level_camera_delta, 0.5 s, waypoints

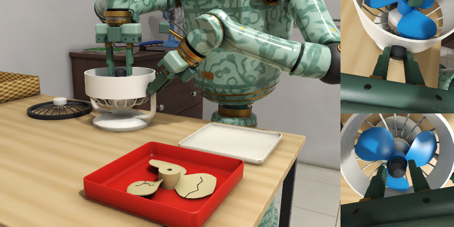R -133 133 907, 1 100 0, 99 -1 -17, 39. L -37 170 855, -63 71 33, 46 1 89, 25. Base. Camera 1031, 0 27 96, 100 0 0

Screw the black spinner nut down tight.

R500501499500466500483 L500500499500499500490 B500500500
